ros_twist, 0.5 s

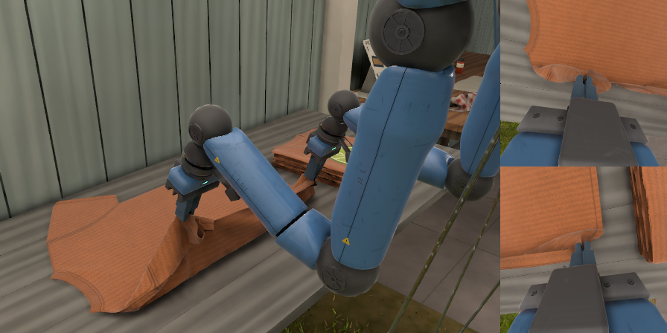R 499 -174 101, 36 0 -93, 1 -100 0, 4. L 495 256 166, 39 0 -92, 1 -100 0, 5. Base. Camera -168 752 652, 63 -65 -42, -72 -70 0

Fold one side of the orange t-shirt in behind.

right_twist: {linear: {x: 0.013, y: 0.000, z: -0.001}, angular: {x: 0.00, y: 0.04, z: 0.00}}
right_gripper: {position: 0.006}
left_twist: {linear: {x: 0.027, y: 0.000, z: -0.001}, angular: {x: 0.00, y: 0.05, z: 0.00}}
left_gripper: {position: 0.006}
cmd_vel: {linear: {x: 0.000, y: 0.000}, angular: {z: 0.000}}
